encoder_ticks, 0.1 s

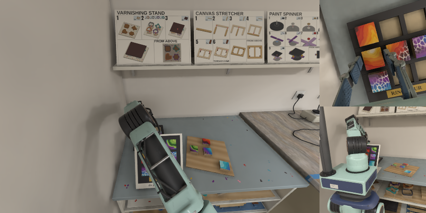R joints -33 63 -29 62 28 47 7, 715 205 933, 26 0 -96, -3 -100 0, 58. Torso joints 426. Base. Camera 9 127 1585, 85 -8 -52, -9 -100 0
1674,2761,1716,2750,2362,2583,2122,58,426,0,0,2048

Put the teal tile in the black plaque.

1667,2735,1699,2784,2361,2584,2153,68,426,0,0,2048
